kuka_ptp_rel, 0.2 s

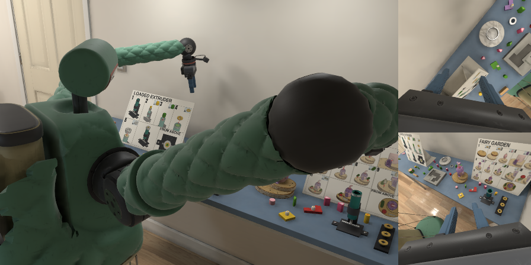R joints 9 125 -13 116 -16 45 115, 629 -475 389, 40 60 -69, 84 -55 0, 35. L joints 115 60 -104 88 100 -88 -20, 846 490 333, 16 -5 -99, -72 -69 -8, 70. Torso joints 579. Base. Camera -304 -910 795, 61 71 -36, 77 -64 2

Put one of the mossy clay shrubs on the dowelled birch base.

R: PTP_REL {A1 -0.06, A2 -0.01, A3 0.02, A4 -0.01, A5 -0.01, A6 -0.02, A7 -0.01}
L: PTP_REL {A1 0.05, A2 2.72, A3 0.17, A4 -1.48, A5 -0.73, A6 -0.35, A7 -2.01}
